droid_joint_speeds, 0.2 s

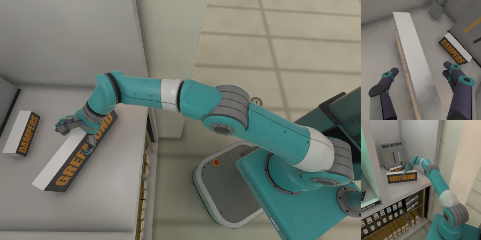R joints 44 63 43 30 54 -19, 614 -369 111, 72 1 -69, 33 -89 32, 85, tips 0 -50 123, 10 49 124, -10 49 124. Torso joints 464. Camera 441 -92 641, -23 -34 -91, -89 46 6

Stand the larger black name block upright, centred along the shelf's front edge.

[0.00, 0.09, 0.13, 0.21, -0.18, -0.17, 0.35, 0.000, 0.014, 0.004, 0.000, -0.034, 0.004, 0.000, -0.034, 0.004, 0.000]
